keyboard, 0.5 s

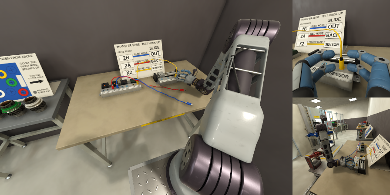R 276 447 724, -59 2 81, 81 4 59, 27, tips 19 -21 130, 18 21 131, -18 21 131, -18 -22 131. Base. Head -17 46. Camera 532, 0 72 70, 100 0 0

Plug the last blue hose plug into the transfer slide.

> d17 r28 s57 k13 q9 l7
